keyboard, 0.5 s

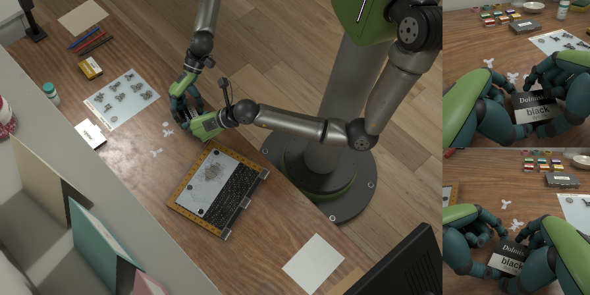R -69 1459 919, 25 83 -50, -90 1 -44, 43, tips 15 6 124, 15 85 125, 6 44 74, -10 40 66, -21 39 60. L -56 1465 893, -32 81 50, 85 1 53, 30, tips 17 -16 124, 17 -76 125, 6 -45 62, -10 -44 56, -22 -42 51. Camera 1479, 2 88 48, 100 -2 0

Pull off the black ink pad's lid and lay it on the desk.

R> x12 thumb 0 6 0 index 0 -6 0 L> x15
